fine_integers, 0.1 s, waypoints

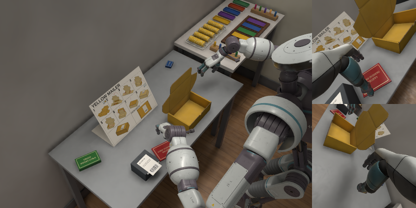R 637 -293 129, 23 -7 -97, 48 87 5, 68, tips 21 14 153, 30 102 155, 6 103 154. L 530 299 95, 3 0 -100, -91 41 -2, 115, tips 21 11 153, 30 -124 154, 6 -126 154. Base. Camera -56 1109 1528, 42 -51 -75, -78 -63 0
63748,-29290,12917,7352,28074,-82,6805,2106,1383,15294,2978,10204,15452,575,10252,15415,52956,29867,9531,-16944,26177,-174,11531,2088,1055,15281,2963,-12449,15440,567,-12583,15437,0,0,0

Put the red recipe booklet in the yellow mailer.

69873,-29767,12793,9577,27885,-178,6831,2138,1424,15292,2972,10197,15451,577,10211,15418,52734,30652,6273,-17238,26008,-77,11818,2146,1291,15198,2964,-12851,15391,627,-12895,15427,-37,-34,7
